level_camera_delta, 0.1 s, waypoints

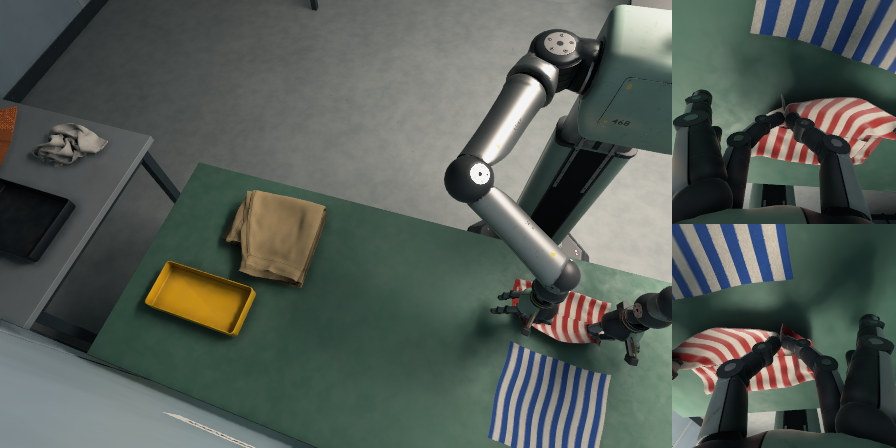R 407 1220 336, 5 100 -3, -87 6 48, 0, tips 0 -12 146, 23 88 141, 0 4 148, -23 83 143. L 581 1221 282, -6 100 1, -98 -6 19, 0, tips 0 11 146, 23 -85 142, 0 -7 147, -23 -83 143. Base. Camera 1280, -9 88 47, 100 10 0

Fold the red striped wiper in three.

R503494511486500505501t500516493i500499500m500476487r500496502 L504494511486500506500t500484493i500501500m500523488r500504502 B500501500
